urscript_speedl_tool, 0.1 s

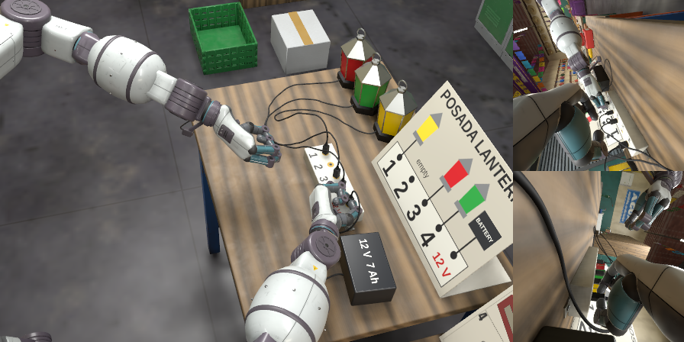R 250 1104 845, 79 36 50, -46 -19 86, 0, tips 20 43 133, 27 71 137, 9 56 78. L 64 1037 962, 86 41 31, -34 2 94, 12, tips 24 -36 133, 26 -81 135, 9 -54 93. Base. Camera 1164, 1 76 64, 100 -1 0

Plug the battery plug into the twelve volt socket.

speedl(in_tool([-0.014, -0.001, -0.020, 0.00, 0.00, 0.00]), a=5) # right
rq_move(255) # right
set_thumb([-0.020, -0.100, 0.050]) # right
set_index([-0.030, 0.110, 0.060]) # right
set_middle([0.000, 0.000, 0.050]) # right
speedl(in_tool([0.000, 0.000, 0.000, 0.00, 0.00, 0.00]), a=5) # left
rq_move(230) # left
set_thumb([0.000, 0.000, 0.000]) # left
set_index([0.000, 0.000, 0.000]) # left
set_middle([0.000, 0.000, 0.000]) # left
set_base([0.000, 0.000, 0.00])
